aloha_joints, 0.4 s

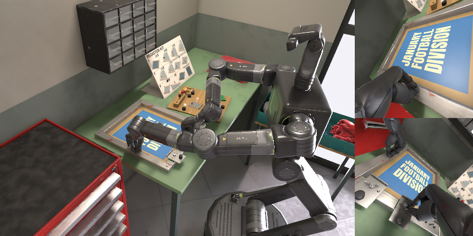R joints 85 17 -102 110 45 -96 116, 435 -28 66, 0 0 -100, 94 -35 0, 0, tips 15 41 125, 16 55 125, 7 45 63, -10 43 56, -22 42 51. L joints 77 6 -68 27 85 -64 -47, 653 94 40, -7 15 -99, -49 86 16, 0, tips 12 -45 122, 21 -44 123, 5 -49 124, -12 -51 122, -28 -88 110. Torso joints 288. Base. Camera 336 986 975, 12 -78 -61, -98 -19 5
[1.338, 0.110, -1.184, 0.465, 1.476, -1.125, -0.826, 0.00, 0.012, -0.045, 0.122, 0.021, -0.044, 0.123, 0.005, -0.049, 0.124, -0.012, -0.051, 0.122, -0.028, -0.088, 0.110, 1.484, 0.299, -1.779, 1.917, 0.793, -1.675, 2.033, 0.00, 0.015, 0.041, 0.125, 0.016, 0.055, 0.125, 0.007, 0.045, 0.063, -0.010, 0.043, 0.056, -0.022, 0.042, 0.051, 0.288, 0.000, 0.000, 0.000]

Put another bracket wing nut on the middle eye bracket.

[1.318, 0.099, -1.183, 0.425, 1.479, -1.114, -0.856, 0.01, 0.021, -0.082, 0.098, 0.019, -0.027, 0.113, 0.005, -0.038, 0.118, -0.012, -0.051, 0.122, -0.027, -0.087, 0.110, 1.480, 0.297, -1.782, 1.910, 0.785, -1.670, 2.032, 0.00, 0.015, 0.040, 0.125, 0.016, 0.056, 0.126, 0.007, 0.045, 0.063, -0.010, 0.043, 0.056, -0.021, 0.041, 0.052, 0.287, 0.000, 0.000, 0.000]
